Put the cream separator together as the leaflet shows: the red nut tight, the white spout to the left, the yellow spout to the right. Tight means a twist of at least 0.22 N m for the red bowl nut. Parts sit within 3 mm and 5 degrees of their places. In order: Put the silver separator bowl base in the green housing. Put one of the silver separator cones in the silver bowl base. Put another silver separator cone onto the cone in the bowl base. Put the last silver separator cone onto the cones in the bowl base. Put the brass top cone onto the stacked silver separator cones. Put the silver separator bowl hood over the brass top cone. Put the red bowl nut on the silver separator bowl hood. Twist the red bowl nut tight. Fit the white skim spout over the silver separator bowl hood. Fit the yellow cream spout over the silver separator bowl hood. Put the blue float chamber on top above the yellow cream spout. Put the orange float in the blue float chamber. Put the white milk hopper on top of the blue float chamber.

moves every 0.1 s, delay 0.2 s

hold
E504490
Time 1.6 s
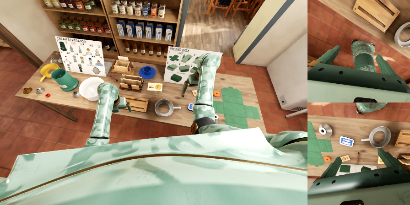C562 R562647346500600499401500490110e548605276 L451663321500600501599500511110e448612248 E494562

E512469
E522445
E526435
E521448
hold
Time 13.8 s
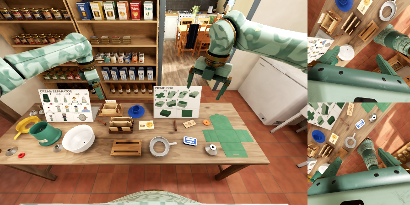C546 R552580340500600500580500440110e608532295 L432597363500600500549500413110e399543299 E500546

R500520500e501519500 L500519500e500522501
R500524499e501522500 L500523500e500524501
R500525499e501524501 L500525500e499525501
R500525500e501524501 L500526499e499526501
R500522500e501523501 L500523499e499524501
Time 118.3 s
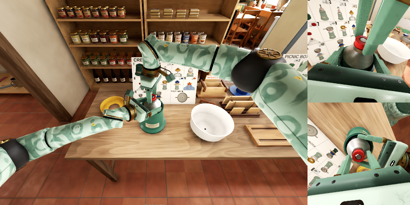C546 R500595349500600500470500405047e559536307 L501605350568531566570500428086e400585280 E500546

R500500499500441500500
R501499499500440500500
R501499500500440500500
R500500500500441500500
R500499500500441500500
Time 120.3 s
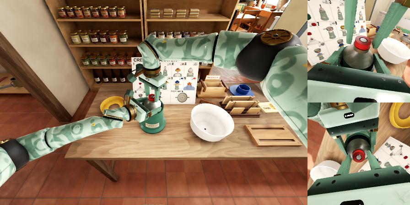C546 R500595349501600501421500561047e557527306 L501605350568531566570500428086e400585280 E500546

hold
hold
hold
R500500500500500500460
R500500500500500500460
R500500500500500500462
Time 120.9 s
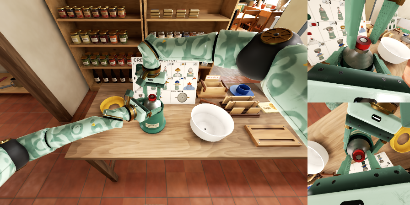C546 R500595349500600500403500523047e556527305 L501605350568531566570500428086e400585280 E500546

hold
R500500500500513500500
R500500499501536500500
R500500499501553500500
R500500500500559500500e502506501
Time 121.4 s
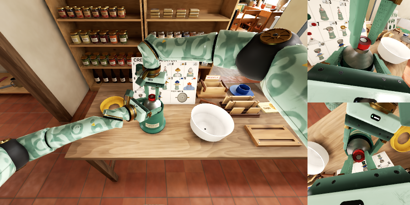C546 R500595349500600500403501524034e556527305 L501605350568531566570500428086e400585280 E500546

R500500500500561500500
R500500499500560500500
R500500499501559500500
R500500499500559500500
R500500499500560500500
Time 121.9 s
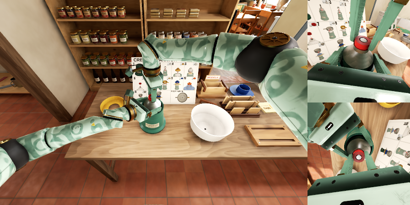C546 R500595349500600500477500597034e557528306 L501605350568531566570500428086e400585280 E500546

R500499499500560500500
R500499499500559500500
R500499499500559500500
R500499499500560500500
R500499499500560500500
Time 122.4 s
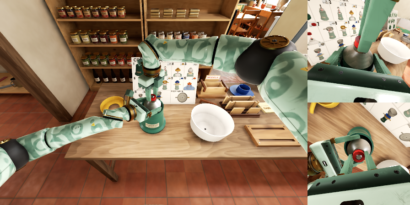C546 R500595349500600500575500566034e558530306 L501605350568531566570500428086e400585279 E500546

R500499499500560500500
R500499499500560500500
R500499499500559500500
R500499499500559500500e501508501
R500499499500560500500
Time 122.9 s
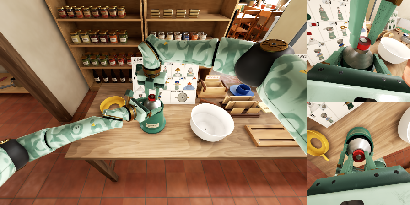C546 R500595349500600500593500463034e559532306 L501605350568531566570500428086e400585279 E500546

R500499499500560500500
R500499499500560500500
R500499499500559500500
R500499499500560501500
R500499499500493500500 L500499499500500500500
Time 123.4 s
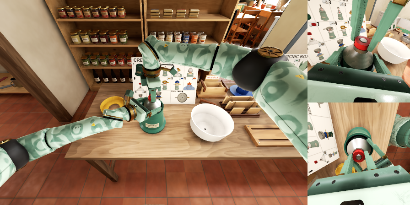C546 R500596349500600501521501402034e559535307 L501605350568531566569500428086e400585280 E500546

hold
L500499499
hold
hold
R500499499500502500500
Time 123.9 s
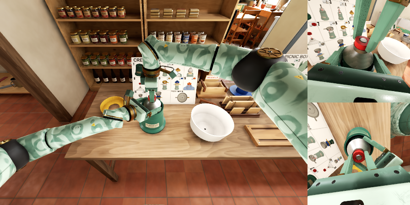C546 R500596349501600501495501400034e559536307 L501605350568531566570500428085e400586279 E500546

R500499499500505500500
R500499499500505500500
hold
hold
R500499500500502500519 L500499499500499500525
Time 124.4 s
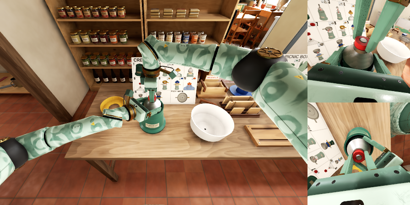C546 R501596349501600501492501400034e559536307 L501605350569531565568500427085e400584280 E500546

hold
hold
R500500499
R500498499 L499499499
R501488499500499500500 L492494493
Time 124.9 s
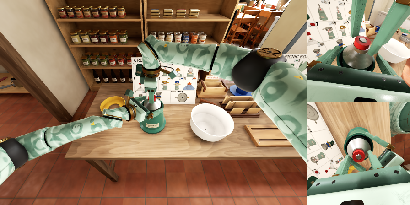C546 R501596349501600501490501401053e559536307 L501605350569531565568500427110e400585280 E500546

R505479499500497500500 L484489485
R521480498500486500500 L475484476498500503500
R539488498500475500500 L471482471493500507500
R549499498500470500500 L471486473484500516500
R550508498500470500500 L472493475476500524500
